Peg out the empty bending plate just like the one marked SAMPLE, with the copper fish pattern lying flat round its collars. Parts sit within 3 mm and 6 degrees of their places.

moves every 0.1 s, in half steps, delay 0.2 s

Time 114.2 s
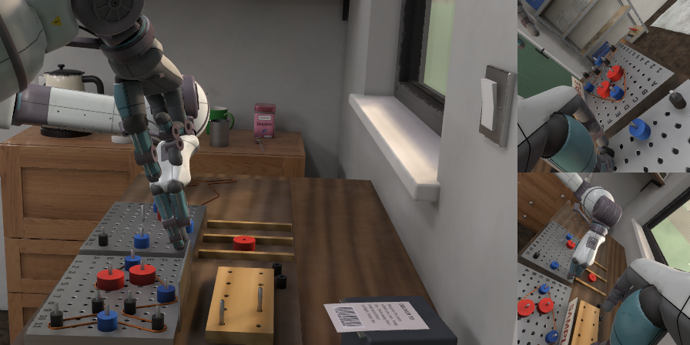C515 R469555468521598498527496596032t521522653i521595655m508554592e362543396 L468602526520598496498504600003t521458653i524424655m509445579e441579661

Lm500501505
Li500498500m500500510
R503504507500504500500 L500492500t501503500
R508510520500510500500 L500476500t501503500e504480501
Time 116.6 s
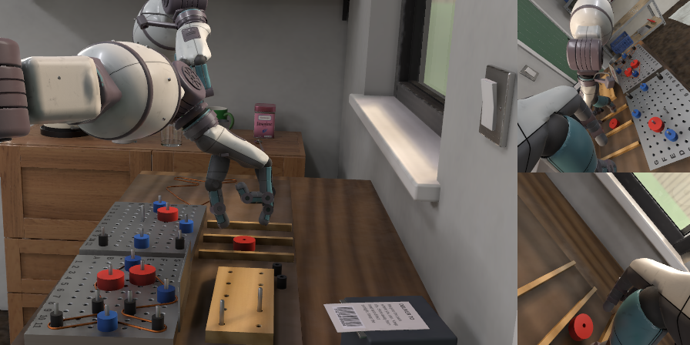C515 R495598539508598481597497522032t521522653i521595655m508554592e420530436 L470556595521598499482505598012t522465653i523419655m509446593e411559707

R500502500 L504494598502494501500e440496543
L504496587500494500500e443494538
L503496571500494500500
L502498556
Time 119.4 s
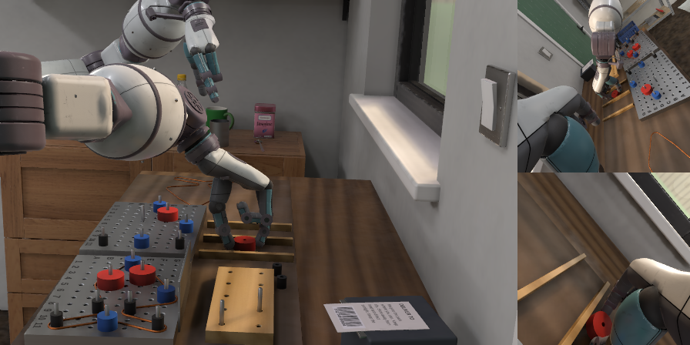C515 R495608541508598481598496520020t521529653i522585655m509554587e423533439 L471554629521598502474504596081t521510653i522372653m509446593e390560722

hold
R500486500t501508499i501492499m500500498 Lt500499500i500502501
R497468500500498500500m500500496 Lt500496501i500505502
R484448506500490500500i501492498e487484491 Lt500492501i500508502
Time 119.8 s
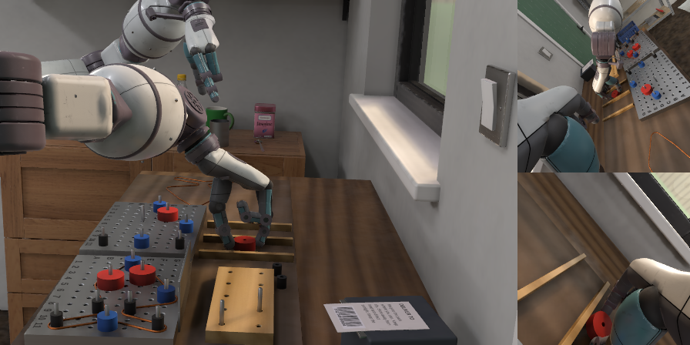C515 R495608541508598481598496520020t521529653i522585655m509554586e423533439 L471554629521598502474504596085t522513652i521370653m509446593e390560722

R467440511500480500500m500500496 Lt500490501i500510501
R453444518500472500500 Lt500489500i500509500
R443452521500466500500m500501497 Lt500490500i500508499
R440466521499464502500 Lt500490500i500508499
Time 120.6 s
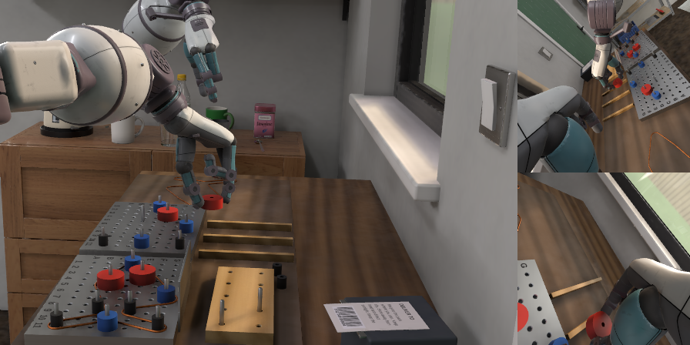C515 R478589547514598485585496553020t521529653i523584655m509555579e415526431 L471554629521598502474504596052t522491653i522393655m509446593e390560722

R439490523502462501500 Lt500495500i500505500m500500499
R439496523500464503500e486506485 Lt499500500i499501499m500500501
R440498521500464503500e487510484 Lt500499499i500501500
R440504521500462503500e489510487 Lt498500499i500499499m500500501
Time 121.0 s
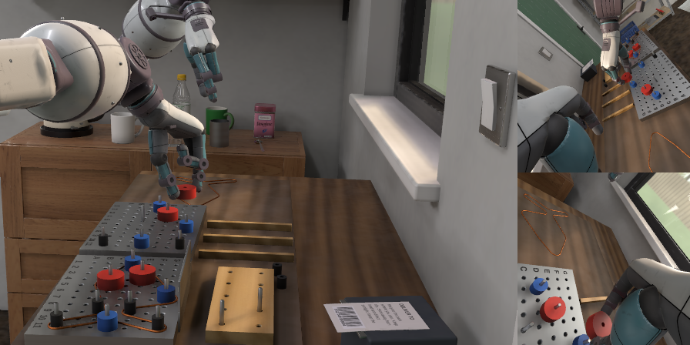C515 R465587552519598489567495574020t521529653i523584655m509555579e410527427 L471554629521598502474504596046t522487653i522397654m509446592e390560722

R442508523502462501500e491510489
R443514521502464501500e494514491
R449520520502468501500e499516494
R465526514500478503500e504516498 Lt501500500
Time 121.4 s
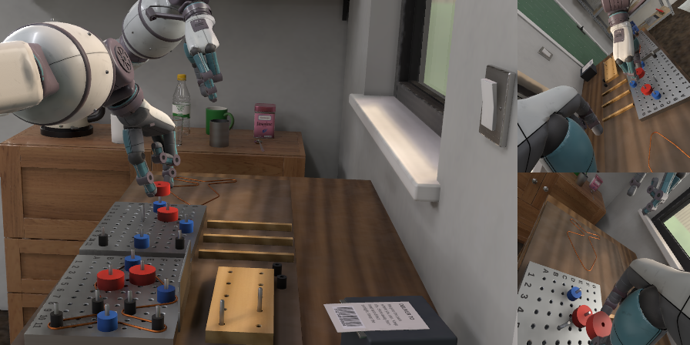C515 R453588557521598495545495589020t521529653i523584655m509555579e408528424 L471554629521598502474504596046t520487652i522397653m509446593e390560722

R483526507500488503500e504514501
R493518503
R497508500
hold
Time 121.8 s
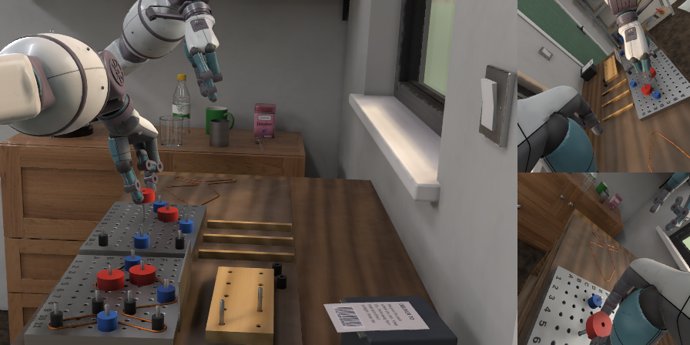C515 R446593560521598498532496595020t521529653i523584655m509555579e408531423 L471554629521598502474504596046t521487652i522397653m509446593e390560722

Lt499500500
hold
R500502500
R500506500 Lt501500500
R500512500
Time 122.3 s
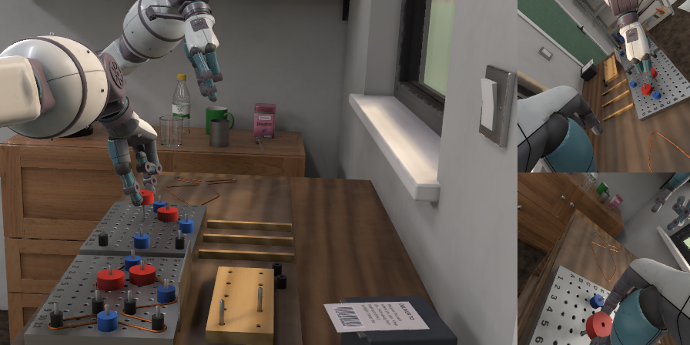C515 R446593560520598498532495595020t521529653i523584655m509555579e408532423 L471554629521598502474504596046t520487652i522397653m509446593e390560722

R500514500
Lt499500500
hold
hold
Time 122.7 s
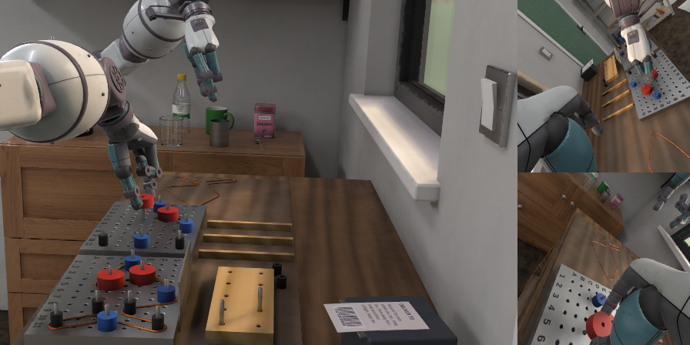C515 R446595560520598498532496595020t521529653i523584655m509555579e408532423 L471554629521598502474504596046t521487652i522397653m509446593e390560722

R500512500 Lt501500500
R500526500
R500534500
R500532500t501506499i501495499e505522496 Lt499500500
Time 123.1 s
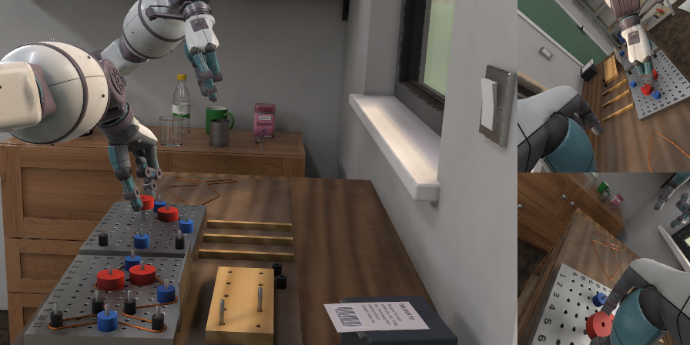C515 R446596560520598498532495595020t521529653i523584655m509555579e409533423 L471554629521598502474504596046t520487652i522397653m509446593e390560722

R500520500t500502500i500498500
R500508500t500499500i500501500
R500502500 Lt501500500
Rt500499500i500501500
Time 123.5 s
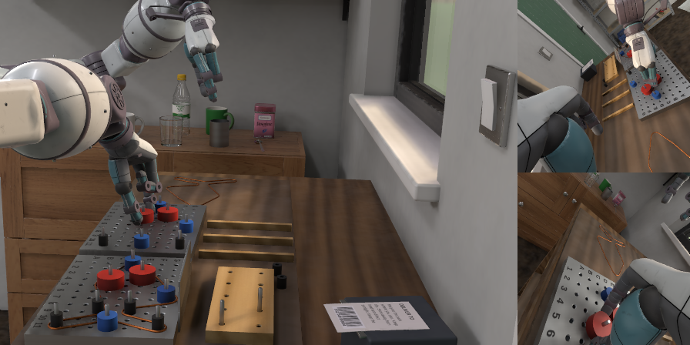C515 R446602560520598498532495595021t521529653i523585655m509555579e410536423 L471554629521598502474504596046t520487652i522397653m509446593e390560722

Rt500499500i500501500
Rt500497500i499503500 Lt499500500
Rt500493500i499506500m500499504
Rm500499508
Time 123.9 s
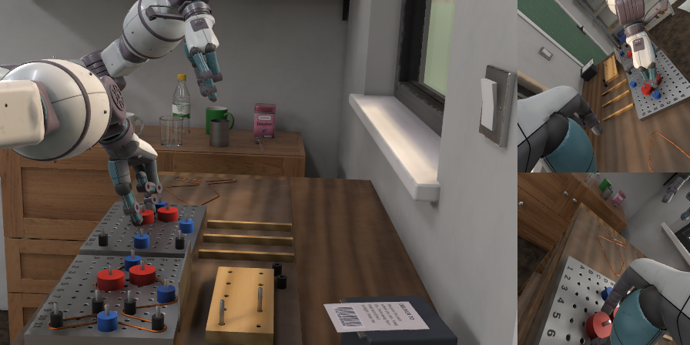C515 R446603560520598498532495595023t521528653i522586655m509555579e410537423 L471554629521598502474504596046t521487652i522397653m509446593e390560722

Rt501494500m500498509
Rm500500508
R500498500t501504500i501497500m500501507 L500504500499496502500t502500499i500502497
R500484500t500509500i501493500 L499516504499488502500t502496493i501505491
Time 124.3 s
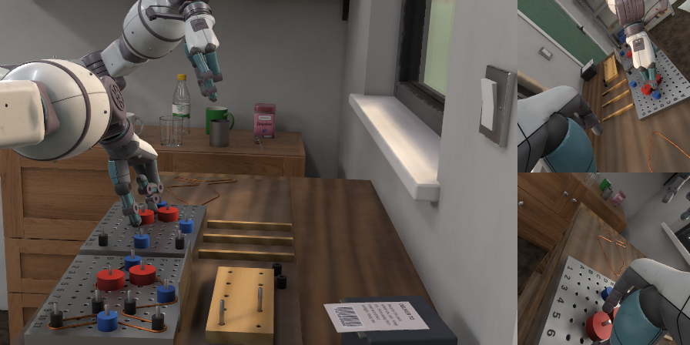C515 R446603560520598498532496595031t521522653i522592655m509554586e410537423 L471554629521598502474504596046t520487652i522397653m509446593e390560722

R498466499t500512500i501490500 L499532509498478503500t503491486i502508486
R500444497t500512500i501489500 L498542513498470503500t503490483i503509486
R500428490t500510500i500494500e480472490 L497550515498464506500t502491488i502509491
R504420471t500503500i501495500e465474480 L497552515497462505500i501503496
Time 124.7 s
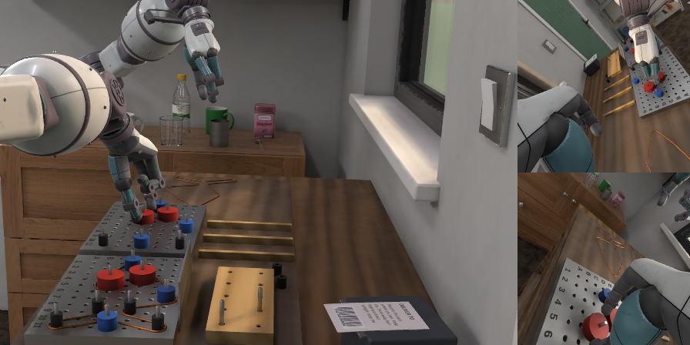C515 R446599559520598498532495595021t521529653i523586655m509555593e409534423 L471557630519598503465504594037t522482646i523403644m509446593e387561723

R509420450t500503500e450480467 L498554513497462505500i500502499
R512426432500502500500t500501499i501496499m500500499e438492456 L497552515498462503500i500502500
R513438420t501506498i501493498m500499496e433506452 L497552515498462503500
R514450412499502502500t499500500i500499500m500499500e430516450 L497554515496464502500t500498500
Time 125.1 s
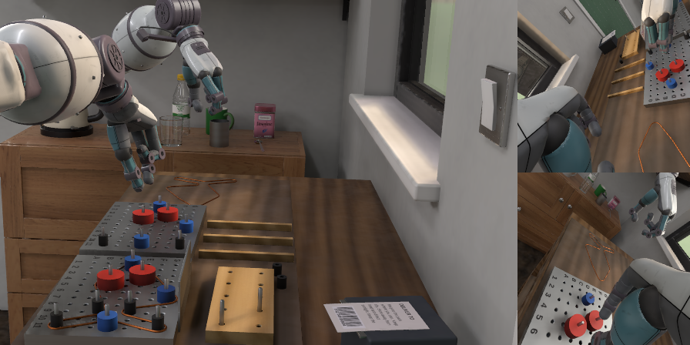C515 R447583554521598498532495595010t522536653i524578655m509555593e402529419 L471569633514599505441504581025t524473634i525411635m509446593e379562727

R515458407499502502500t500502500i500498500m500499500e430522453 L498554516496464502500t500498499i500501499m500500499
R515464403t500504499i500497499m500500497e431528456 L498554516495462504500t500496499i501503499m500500496
R516470401499502502500t500500501i499503501m500501501 L498552516495462504500t500500499i500501500m500500499
R516476401i499504501 L497554515496464502500t500499500i500502500
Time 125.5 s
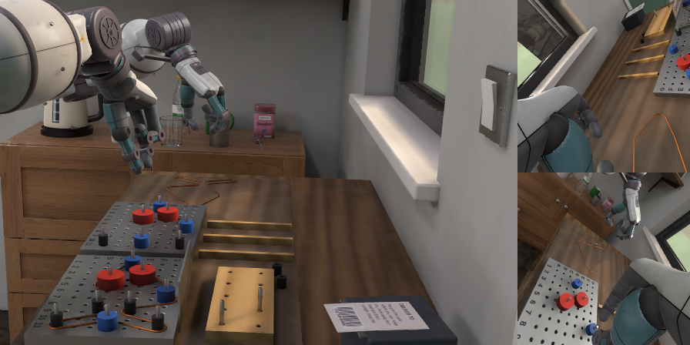C515 R450571536521598498533495594005t521539653i524575654m509554592e387532408 L470580637510599506421504561022t524472633i525413635m509446593e372564730

R516480401497502500500 L497556518494464501500i500499501m500500502
R516484398497504500500t500499500 L497556518494462501500
R516486398 L497556518494462501500
R517488397e452530481 L496558517496464502500
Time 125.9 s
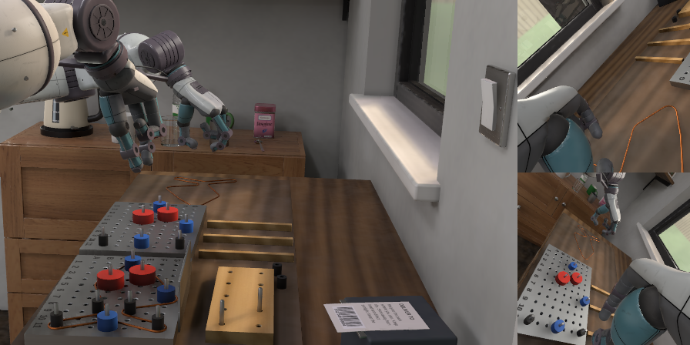C515 R453566515521598498534495594006t521539654i523577655m509555593e372538401 L469592640506600504407504537020t524470633i525415635m509446592e367565731

R516490401e457528484 L498556516497466500500t500501500
R517496411499502502500e462522488 L499548512497474500500e494504501
R513496423e470516491 L498538506498482499500
R510498441497502500500 L499520504
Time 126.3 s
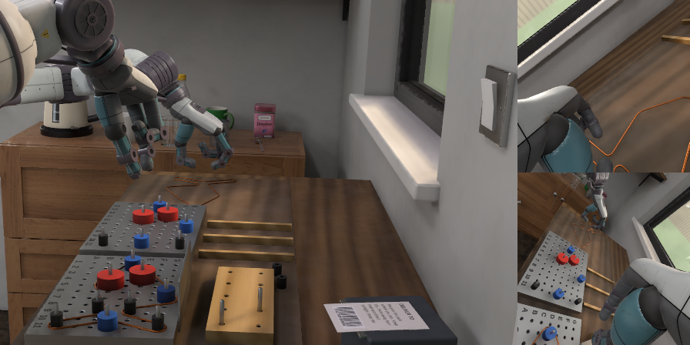C515 R456563494521598498535495593007t521539653i523577655m509555593e361544396 L469604644504600501401504511020t524470633i526414635m509446593e365567732

R507498456 L499510502500498500500
R505500476498502499500 L500500500
hold
hold
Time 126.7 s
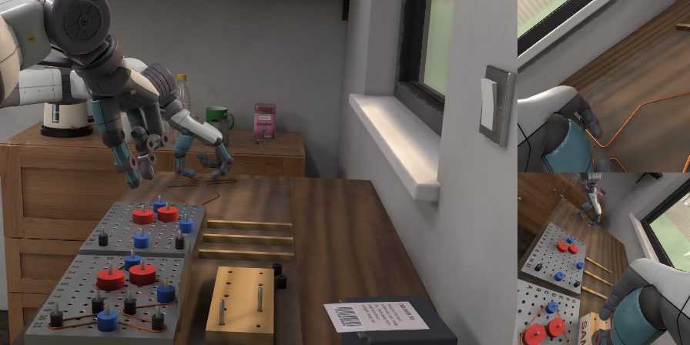C515 R459562480521598497536495593007t521539653i523577655m509555593e356546395 L469609645504600500400504503021t524470633i526414635m509446593e364568732

hold
L500510500
L500518500
L502520501
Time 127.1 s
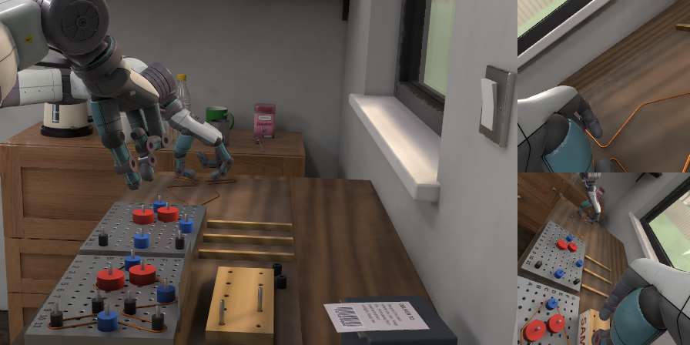C515 R459562479521598497537495593007t521539653i523577655m509555593e355547394 L469609645504600500400504503021t524470633i526414635m509446593e364568732

L503516500t500499500i500502500
L500512500t500495500i500505500
L500506500i500505500
Li501505500
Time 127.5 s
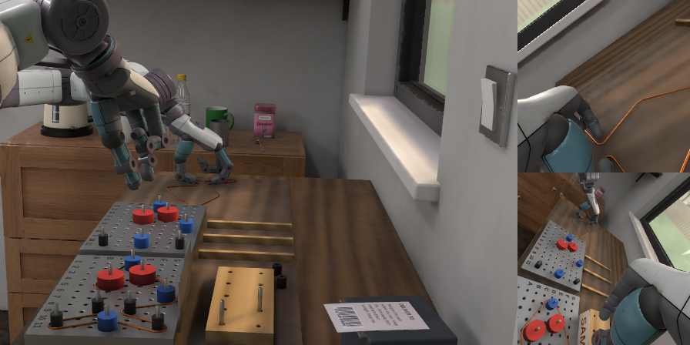C515 R459562479521598496537495593007t521539653i523577655m509555593e355547394 L469613645504600500400504503020t524470633i526414635m509446593e364569732

L500504500i501505500
Lt500498500i501505500
Lt500498500i500505500
Lt500501500i500501500
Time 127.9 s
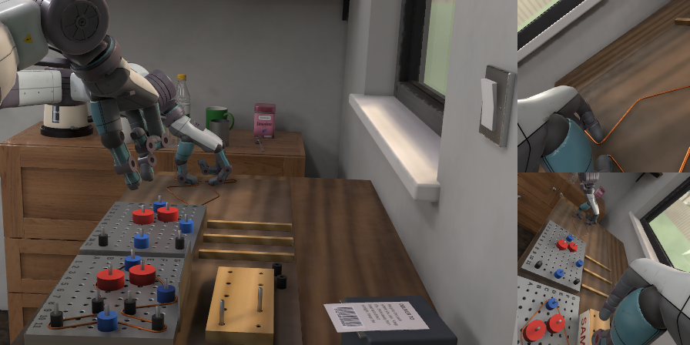C515 R459562479521598496537495593007t521539653i523577655m509555593e355547394 L469613645504600500400504503012t524466633i526421635m509446593e364569732

L500500500t500498499i500503498m500500498
L500494500t500494498i501506497m500501496
L500484500t500492498i501507497
L500474500m500500496
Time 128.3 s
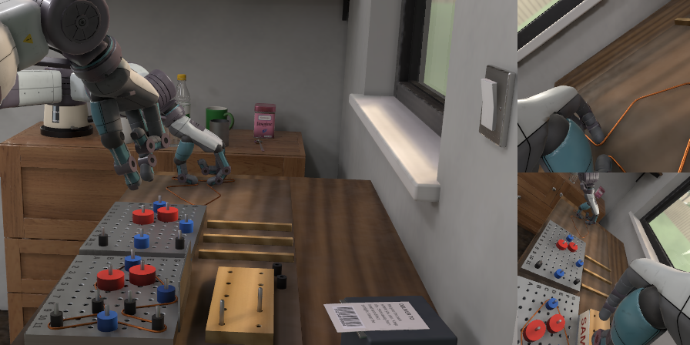C515 R459562479521598496537495593007t521539653i523577655m509555593e355547394 L469613645504600500400504503010t524465633i526424635m509446592e364569732

L500466500t501495499i501505499m500500496
L500462500t500497499i500503499m500500496
L500474500m500500496
Lm500500496
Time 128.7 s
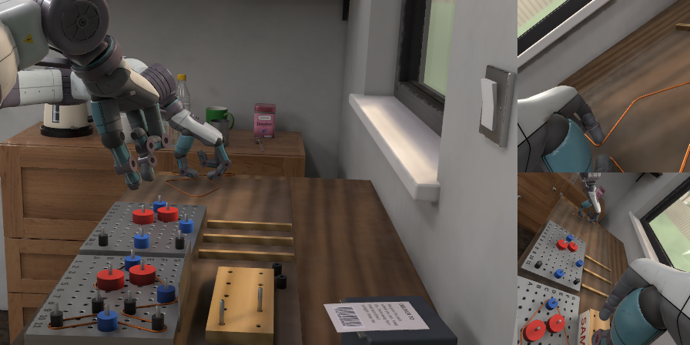C515 R459562479521598496537495593007t521539653i523577655m509555593e355547394 L469608645504600500400504503009t524464633i527424635m509446587e364568732

Lm500499497
hold
L501498498499502502500
L498486489499510502500
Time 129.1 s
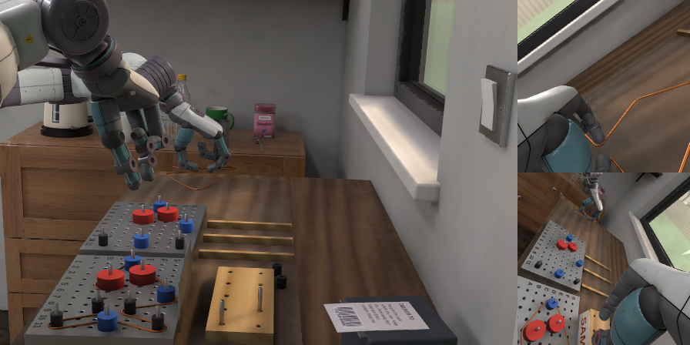C515 R459562479521598496537495593007t521539653i523577655m509555593e355547394 L469605645504600500400504503009t524464633i526424635m509446582e365568732

L496472478500520500500
L493470465500528500500
L493476458500534500500
L493482455500538500500e516494494
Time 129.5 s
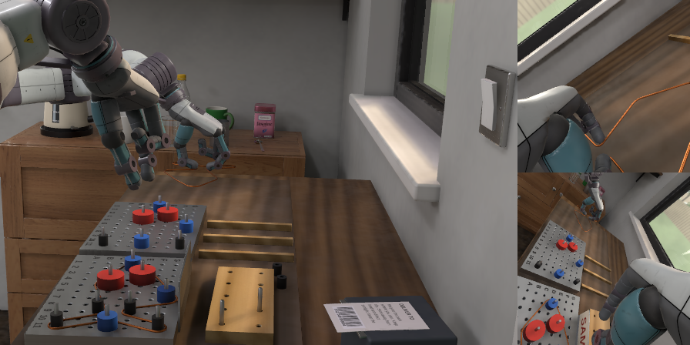C515 R459562480521598496537496593007t521539653i523577655m509555593e355547394 L468602642504600500401504510009t524464633i526424635m509445581e366567732

L493484455500538500500
L493484455500538500500m500500501
L493488455499538502500m500500502
L493488455497538500500
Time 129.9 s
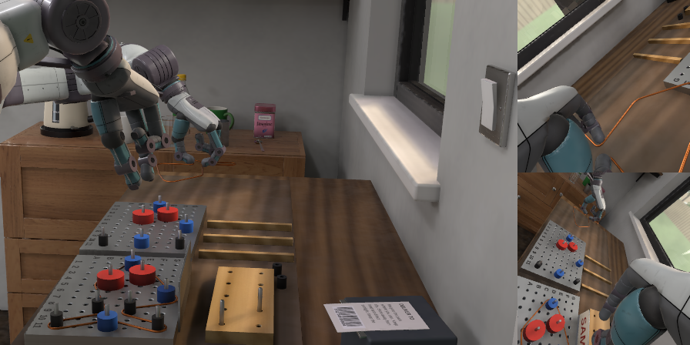C515 R459562479521598496537496593007t521539653i523577655m509555593e355546394 L467598633504600500407504536009t524464633i526424635m509445581e369567731

L493488455497538500500m500500502
L493490455500538500500m500500502
L494490454500538500500
L493490455499538502500
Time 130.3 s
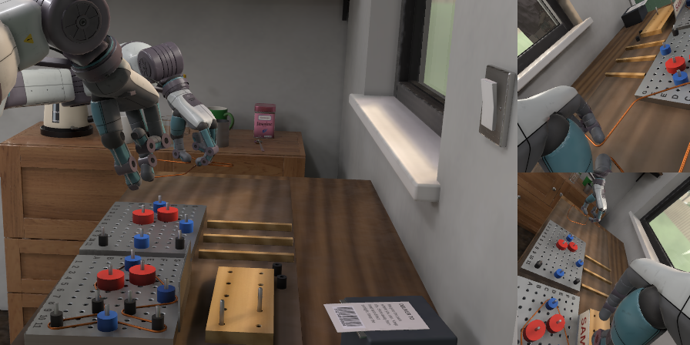C515 R459562479521598496537496593007t521539653i523577655m509555593e355546394 L465595623504600498420504560009t524464633i526424635m509445583e375568729

L493490455499538502500
L493492455500538500500e541504480
L493492455500538500500
L493490455499538502500
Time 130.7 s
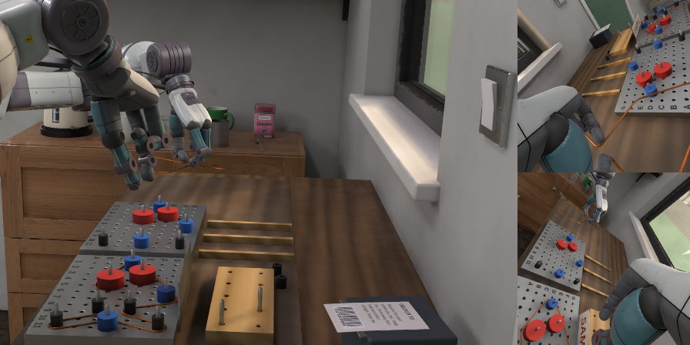C515 R459562479521598496537496593007t521539653i523577655m509555593e355546394 L463593614503600498441504580009t524464633i526424635m509445585e383570725

L493492455499538502500
L493494455500536500500
L493494455500536500500
L494494454499538502500
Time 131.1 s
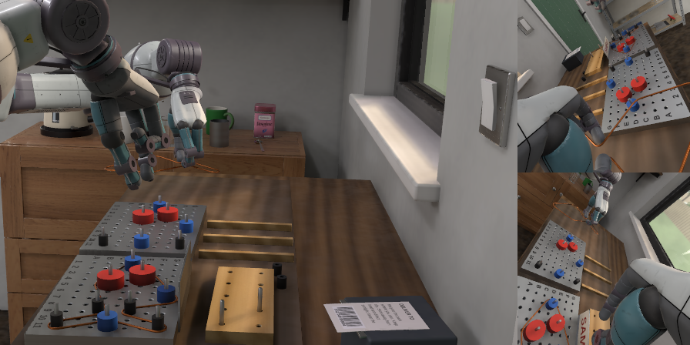C515 R459562479521598496537496593007t521539653i523577655m509555593e355547394 L462591604503600497466504594009t524464633i526424635m509445585e393572719

L494494454499538502500
L493494455500538500500e551504460
L493494455500538500500
L493494455500538500500
